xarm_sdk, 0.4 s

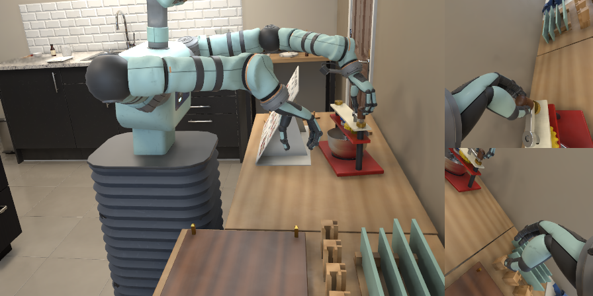R 450 -369 252, 0 0 -100, 98 20 0, 39, tips 12 13 104, 20 65 105, 5 66 105. L 645 8 213, 0 0 -100, -71 71 1, 17, tips 13 -23 104, 20 -52 105, 5 -52 106. Base. Camera 438 -1272 605, -17 92 -36, 99 15 -7
right.set_servo_cartesian([449.6, -369.5, 252.5, 179.9, 0.0, 101.5])
right.set_gripper_position(416)
right.move_thumb(12.4, 13.4, 104.2)
right.move_index(19.9, 65.5, 105.1)
right.move_middle(4.9, 65.6, 105.4)
left.set_servo_cartesian([644.9, 8.2, 213.2, 179.7, -0.1, -135.1])
left.set_gripper_position(178)
left.move_thumb(12.7, -22.7, 104.2)
left.move_index(20.0, -51.9, 105.5)
left.move_middle(5.3, -52.5, 105.6)
base.move(0.0, 0.0, 0.0)

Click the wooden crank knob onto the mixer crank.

right.set_servo_cartesian([449.5, -369.5, 252.5, 179.8, 0.1, 101.5])
right.set_gripper_position(415)
right.move_thumb(12.5, 13.2, 104.2)
right.move_index(19.9, 65.7, 105.1)
right.move_middle(4.9, 65.6, 105.3)
left.set_servo_cartesian([645.9, 10.0, 215.3, 179.7, -0.1, -135.1])
left.set_gripper_position(18)
left.move_thumb(12.8, -31.3, 102.4)
left.move_index(19.1, -48.2, 104.6)
left.move_middle(5.2, -48.3, 104.0)
base.move(0.1, 0.2, 0.0)
